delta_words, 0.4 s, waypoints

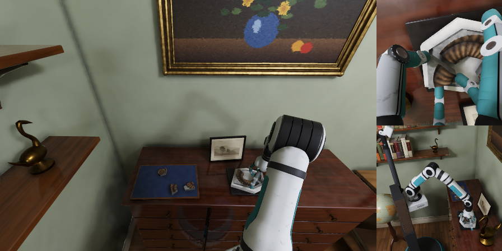R 411 746 571, 0 100 0, -42 0 91, 56, tips 0 -36 146, 93 -31 144, 21 29 146, -21 29 146, -99 -33 140. Base. Camera 813, 0 56 83, 100 0 0

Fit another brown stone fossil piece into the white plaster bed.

R left 2 down 1 close 15t500511496i500500500m495491497r506491497l498500499 B500500500
